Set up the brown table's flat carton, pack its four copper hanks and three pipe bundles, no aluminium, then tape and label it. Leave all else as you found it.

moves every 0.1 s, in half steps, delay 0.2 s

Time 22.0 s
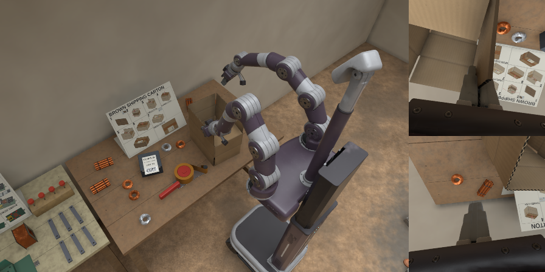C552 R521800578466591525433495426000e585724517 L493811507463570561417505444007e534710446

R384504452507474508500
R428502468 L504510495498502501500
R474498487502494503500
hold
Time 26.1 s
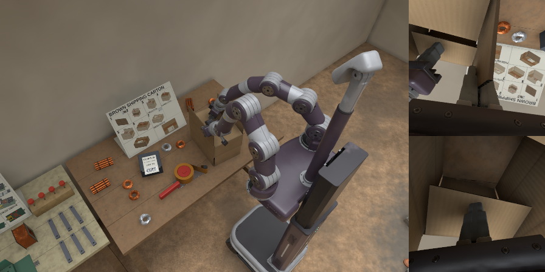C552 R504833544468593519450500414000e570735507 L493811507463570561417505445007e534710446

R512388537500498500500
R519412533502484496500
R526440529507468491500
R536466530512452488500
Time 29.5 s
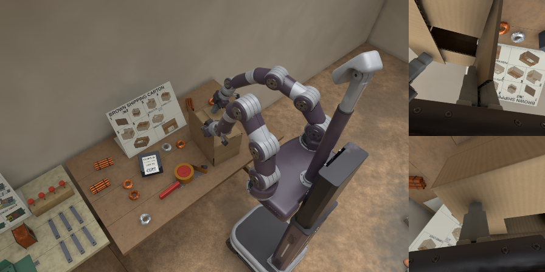C552 R507828549461592499535514407000e575735515 L493811506463570561417504444008e534710446

R501510497 L503502498498498501540
L503496501499496503540
R501508497 L504492502497498502528
R501508497 L518494510480508493500
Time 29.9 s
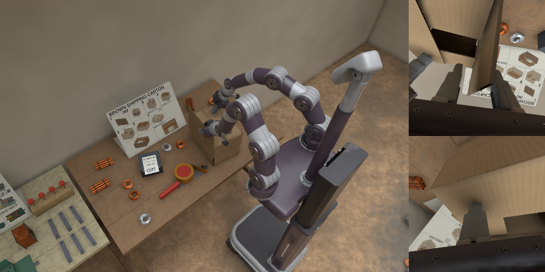C552 R507828549461592498535514407000e575735515 L493812506462571560417504444047e534710446

R501510497 L530494519466516485500
L528492520467514487500
R501510497 L520496511476510491500
R501512497 L516498507480508493500
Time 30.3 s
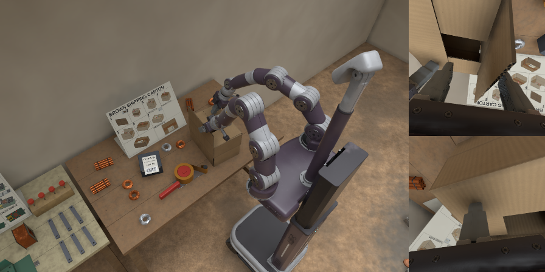C552 R507828549461592499535514408000e575735515 L497811509470581550414499448075e537709446

L517498509483508491500
L519498512485508490500
L527504514486508492500
L540514525488506495500
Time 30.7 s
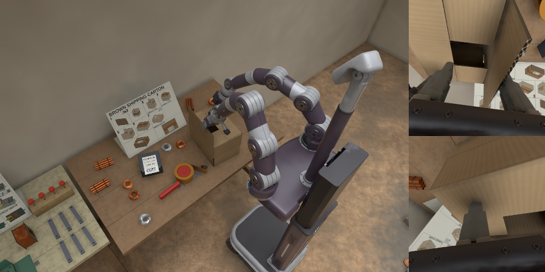C552 R507829549461592499535514408000e575735515 L501810511477589539411498454075e537708448

L548530530492504495500
L548548530
L540562525501502495500
L529570518503504494500
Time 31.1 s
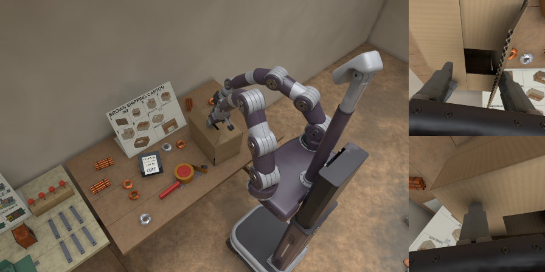C552 R507829549461592499535514408000e575735515 L508814516481593532410497457076e539710453

L518556510503502494500
L508532502
L504512500
hold
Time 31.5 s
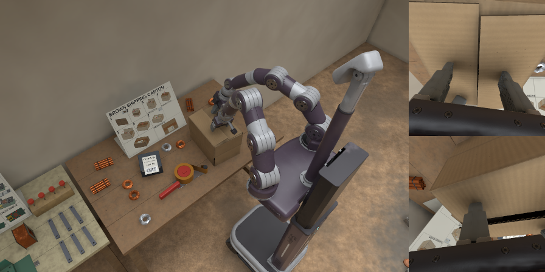C552 R507829549461592499535514408000e575735515 L513825520484593534409500458075e538716461

hold
R513478506 L504480500
R524444514 L504458500
R532420518 L503444498
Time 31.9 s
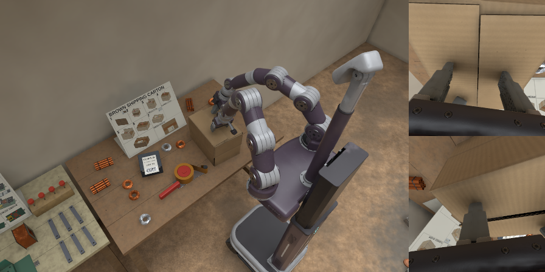C552 R507828549461592498536513407000e575735515 L513825520484593534409500458075e538717462

R535418512500502500533 L499444491
R537426488506508490500 L473452458499492498500
R538436462511516480540 L443462420496486498500
R536442446514520476532 L427470396496480498500
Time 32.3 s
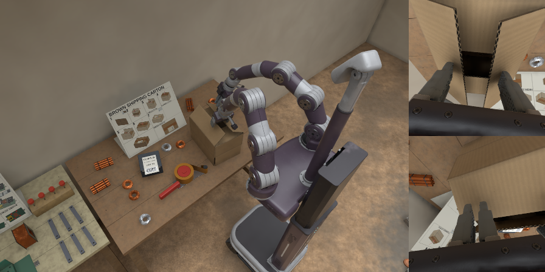C552 R513815553461592498535513407012e582727514 L513815519485593534409500458075e540711455

R535446449515518477500 L427474392496478498500
R524466470510510485500 L428478394495474499500
R513486490 L431488394492470498500
R504498500 L440516394487464494500
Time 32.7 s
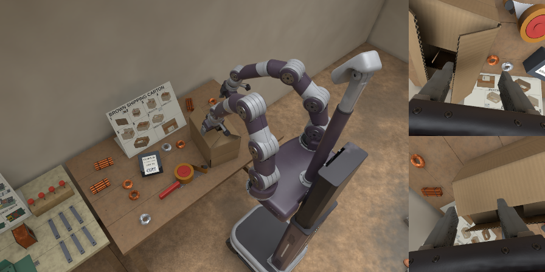C552 R520801543476596512526519405065e587716503 L498807497483594530416502445075e538705442

L452544394484458489500
L463564394481460483500
L473570402481468483500
L486546436487480489500
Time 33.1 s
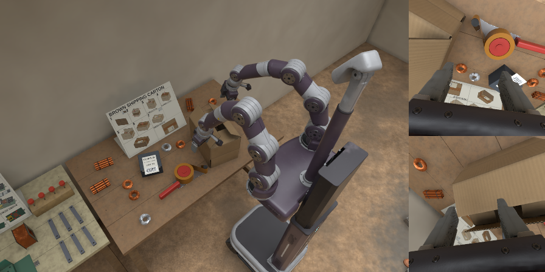C552 R521801543478597513525518405065e588715502 L486812475484597517434502425075e533705436

L496516474
hold
hold
hold
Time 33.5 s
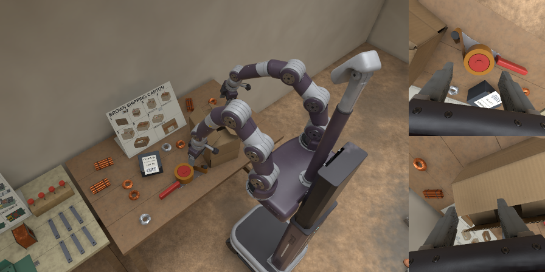C552 R521801542478597513525518405065e588715501 L483820464490599509443501418075e525709436

L502500499500500500500
B500502503
L502498499 B500509514
B500519529
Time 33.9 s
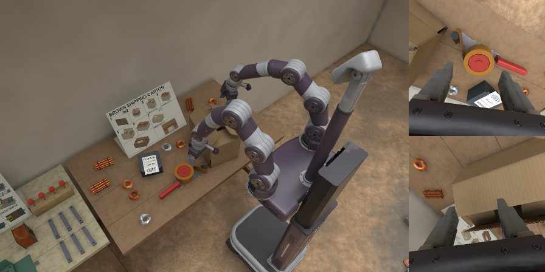C552 R521801542478597513525518405065e588715501 L483821464489599508443501418075e525709436

B499529543
B498537555
B498543565
B498547571
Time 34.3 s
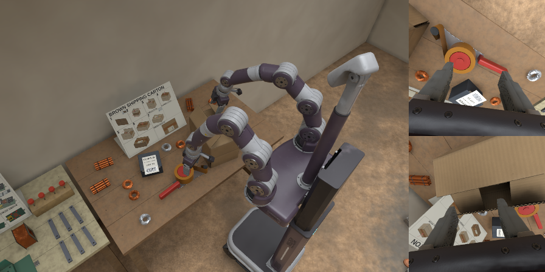C552 R505801528477597510534518408065e577715495 L475820447488599507452500412075e520709425

B497548573
B497547571
B497544566
B498539559
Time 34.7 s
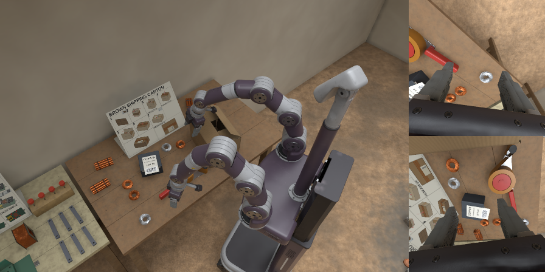C552 R474801490475597505553518417065e553715474 L461821404487599505471501404075e511709394

B499532548
B500523534
B500512518
hold
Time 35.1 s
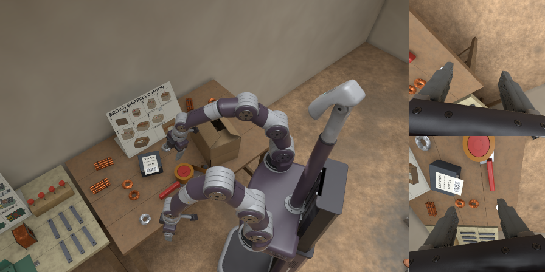C552 R456801457475597502566518427065e535715453 L458821370487599503487501401075e508709367

hold
hold
hold
hold
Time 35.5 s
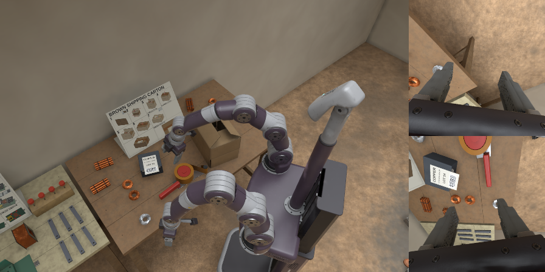C552 R455801454474597501567518428065e533715449 L458820368487599502489500401075e508709362

hold
hold
hold
R505548504500500493500
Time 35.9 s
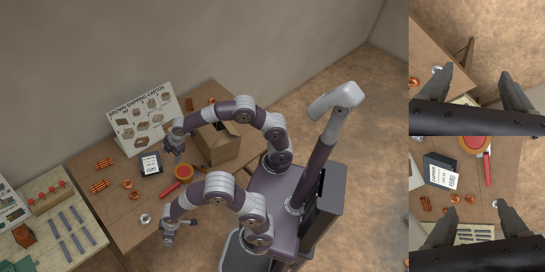C552 R454801453475597501567518428065e533715449 L458821367487599502489501401075e508709362

R506600503499500487500
R506622503500500484500
R506620503500500484500
R509618504500500484500
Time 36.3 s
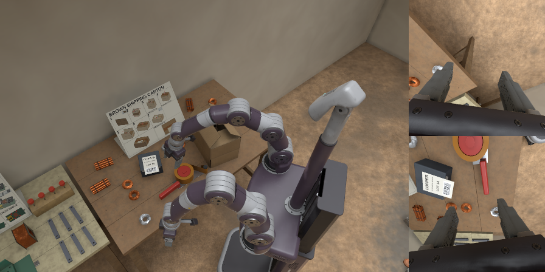C552 R455815454481598500568513428065e527720449 L458820367487599502489501401075e508709362

R509618504500500484500
R508618505500502484500
R508610505498502485500
R506572503499500491500
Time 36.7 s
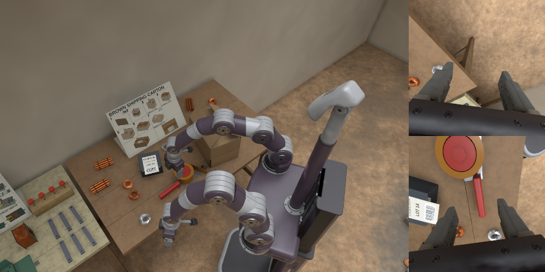C552 R456840455494600500569504428065e515735450 L458820367487599502489501401075e508709362

hold
hold
hold
hold
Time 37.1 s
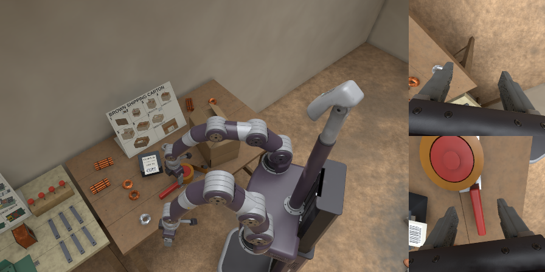C552 R457853455501600500569500428065e508747451 L458821367487599502489501401075e508709362

hold
R500536504500504500500
R500570507500508500500
R500580507
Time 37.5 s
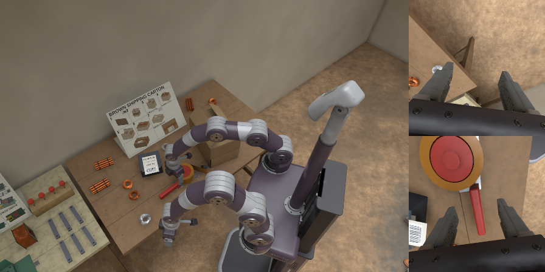C552 R457853455500600500569500428065e508747451 L458820367487599502489501401075e508709362

R500572504
R501562502
R502550499
R502528499
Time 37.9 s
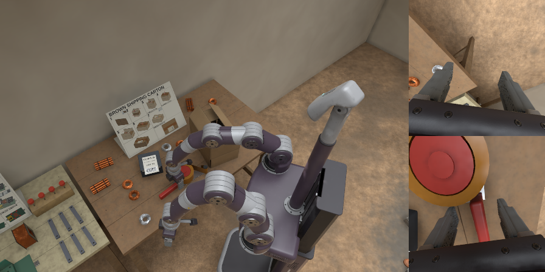C552 R457868456501600500567500425065e504759452 L458820367487599502489501401075e508709362

hold
R503500501
R503500501500500500460
R503498501500500500460
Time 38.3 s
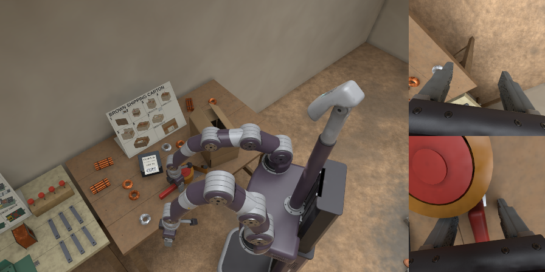C552 R457875456500600500567500425065e503765452 L458820367487599502489501401075e508709362

R502498499500500500467
hold
R503492501
R503464501
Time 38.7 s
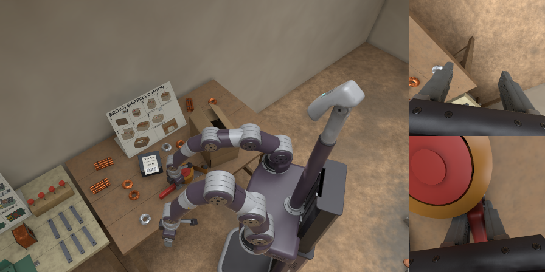C552 R457876456500600500567500425026e503765451 L458820367487599502489501401075e508709362

R501432502
R503414501
R504416500
R503444501
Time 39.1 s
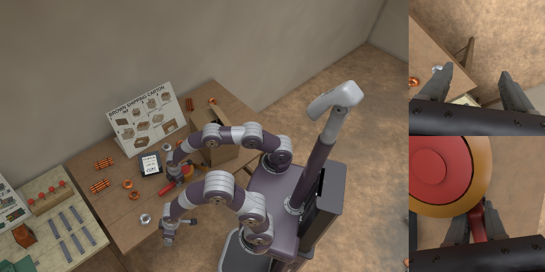C552 R457869456500600499566500425026e504759452 L458820367487599502489501401075e508709362

hold
R501494502500500500500
hold
hold
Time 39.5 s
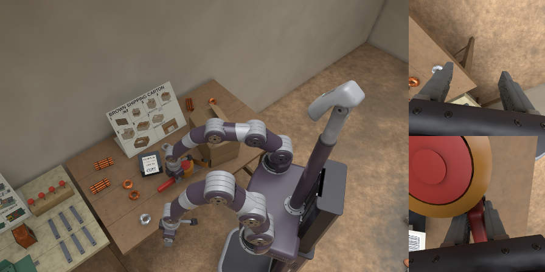C552 R457858456500600499567499425026e507751452 L458820367487599502489501401075e508709362

R504496500503500498500
hold
R500468500502500503500
R500416500502500508500
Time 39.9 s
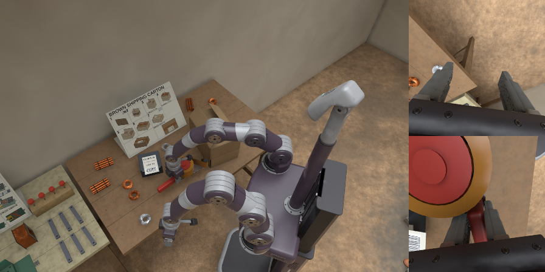C552 R457858456500600500566500425026e507751452 L458820367487599502489501401075e508709362

R501380502503500512500
R503370501503500512500
R500370500503500512500
R498368501503498512500
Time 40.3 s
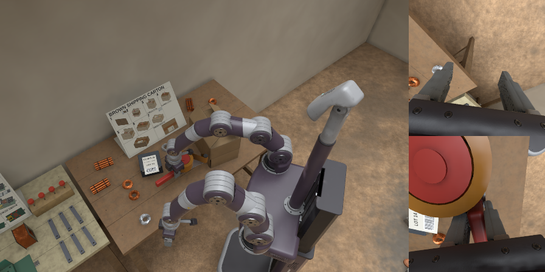C552 R456844456494600500566504425026e512739451 L458820367487599502489501401075e508709362

R498370501503498512500
R500370500503500512500
R500368500501500513500
R500366500501500513500
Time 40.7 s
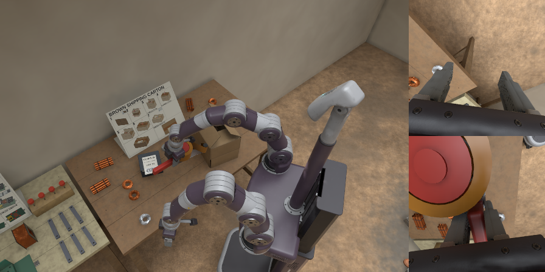C552 R455814456482598502566513426026e525722450 L458820367487599502489501401075e508709362

R503398501501500509500
R501446502
hold
hold
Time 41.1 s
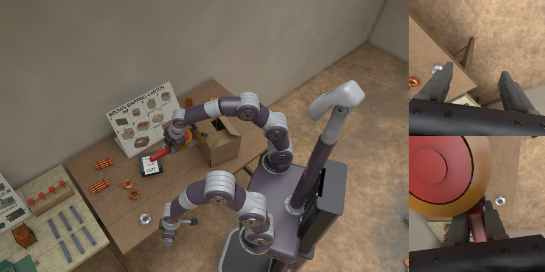C552 R455791456474597502564518425026e536712450 L458820367487599502489501401075e508709362

R503496501503500501500
hold
hold
hold
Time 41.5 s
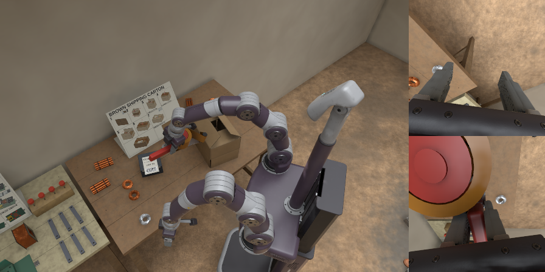C552 R455790456474597502564519425026e536712450 L458821367487599502489501401075e508709362

hold
hold
hold
hold
B500498497
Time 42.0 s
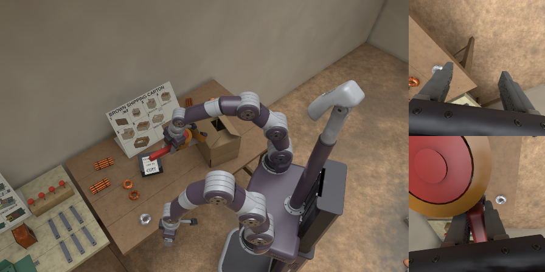C552 R455790456474597502564519425026e536712450 L458820367487599502489501401075e508709362

B500491486
B499480471
R508496509 B498470457
B497462444
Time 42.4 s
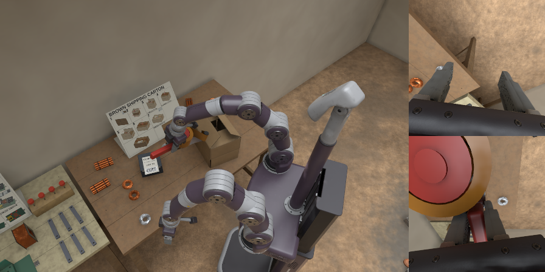C552 R457790461474597503562519424026e538712452 L458821371487599503486501401075e508709364

B496456435
B496453430
B496452427
B496453430
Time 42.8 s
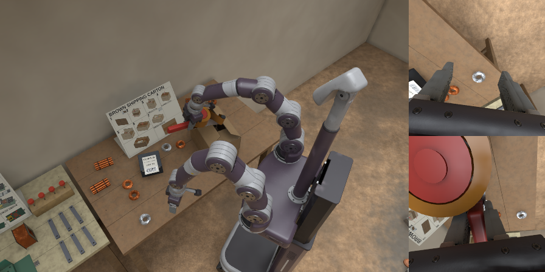C552 R478790497475597507548518414026e554712471 L463820409487599505469500405075e510709389

B496456435
B497462444
B498470454
B499480469
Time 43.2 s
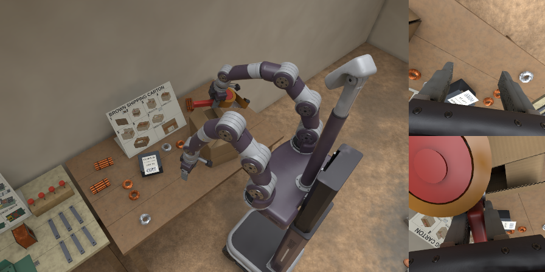C552 R505790529476597511532518407026e578712491 L475820444488599507453500412075e519709421

B499490485
hold
hold
hold
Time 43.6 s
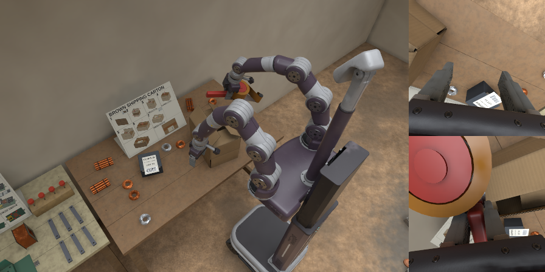C552 R523790544478597513522518404026e591712500 L484820463489599508444500417075e525709435

hold
hold
hold
hold
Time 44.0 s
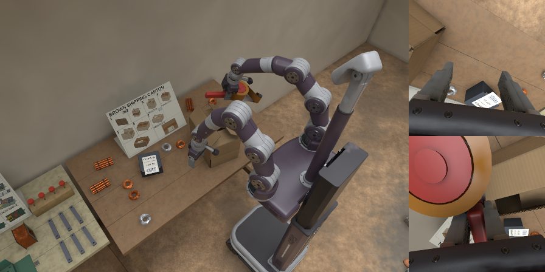C552 R522790543478597514522519404026e591712500 L483820462489599508444501417075e525709435

hold
R480472528509516520500 L513468530503510505500
R458448562516534544500 L525436562505520509500
R457432576518540554500 L532422578508522509500
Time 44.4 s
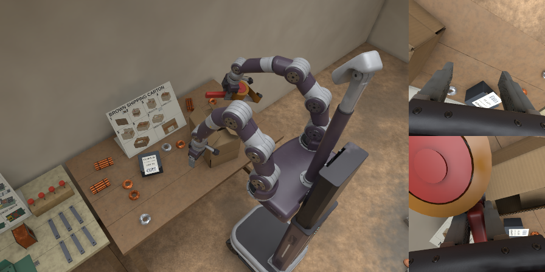C552 R521790544477596514521519404026e591712500 L484820463489599508444501417075e525709435

R461426576519538556500 L533426580508522509500
R462416573518536559500 L538442584510524508500
R466408573515534561500 L546462589511528507500
R473404572512532560500 L553482594511528507500
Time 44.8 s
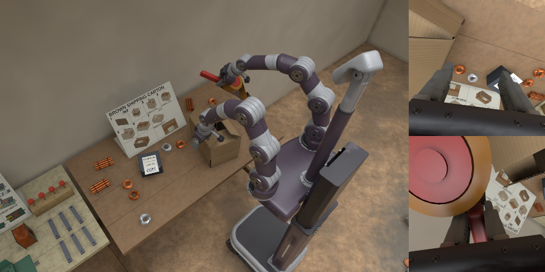C552 R511776560448578536483532407026e595710499 L490805480483597515431499428075e536704434

R478402573511532563500 L560496597510528506500
R484402572511528566500 L561506596510528506500
R490404571511522566500 L562512593509526504500
R494404569511518566500 L561516592509524504500
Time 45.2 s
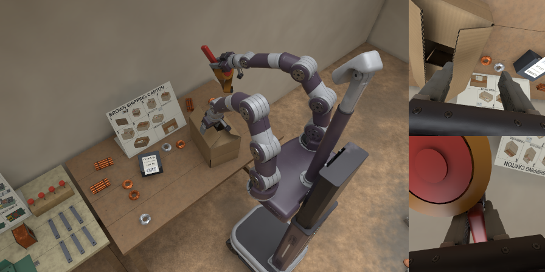C552 R504757575430545555449523417026e597710500 L500802500482595525418499443075e540704439

R492406558508510565500 L560524586511522503500
R475420529504490562500 L539542554507514500500
R456434493505468555500 L517560518
R443458462505452544500 L503568498502502499500
